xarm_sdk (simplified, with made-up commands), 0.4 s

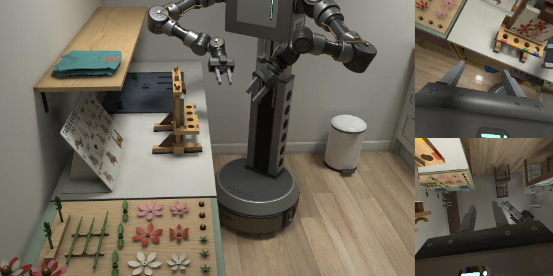R 482 54 1073, 64 63 -44, -73 68 -9, 36. L 537 219 1074, 46 -43 -78, -67 -74 1, 82. Base. Camera 1839 905 1734, -71 -49 -51, -57 82 1
right.set_servo_cartesian([481.9, 54.4, 1072.6, -168.3, 63.3, -122.6])
right.set_gripper_position(280)
left.set_servo_cartesian([536.6, 219.3, 1073.9, 179.5, -38.8, -42.1])
left.set_gripper_position(634)
base.move(0.0, 0.0, 0.0)

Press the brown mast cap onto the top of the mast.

right.set_servo_cartesian([440.7, -2.9, 1017.7, -165.1, 65.1, -124.4])
left.set_servo_cartesian([536.5, 219.7, 1074.0, 179.5, -38.8, -42.0])
